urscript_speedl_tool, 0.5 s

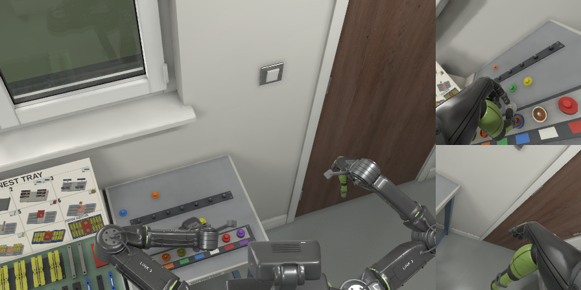R 414 1367 932, 0 100 0, -8 0 100, 96, tips 15 -12 123, 21 106 124, 4 106 125, -13 107 122, -28 104 102. L -72 1550 816, -3 100 4, 50 5 -86, 3, tips 17 -33 107, 18 -57 109, 7 -44 67, -10 -42 60, -21 -40 54. Base. Camera 2406, 0 78 62, 100 0 0

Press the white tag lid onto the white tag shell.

speedl(in_tool([-0.002, 0.000, 0.001, 0.00, 0.00, 0.00]), a=5) # right
rq_move(0) # right
set_thumb([0.000, 0.000, 0.000]) # right
set_index([0.000, 0.000, 0.000]) # right
set_middle([0.000, 0.000, 0.000]) # right
set_ring([0.000, 0.000, 0.000]) # right
set_little([0.000, 0.000, 0.000]) # right
speedl(in_tool([0.079, 0.052, 0.036, 0.01, -0.01, -0.14]), a=5) # left
rq_move(255) # left
set_thumb([0.000, 0.000, 0.000]) # left
set_index([0.000, 0.000, 0.000]) # left
set_middle([0.000, 0.000, 0.000]) # left
set_ring([0.000, 0.000, 0.000]) # left
set_little([0.000, 0.000, 0.000]) # left
set_base([0.000, 0.000, 0.000])
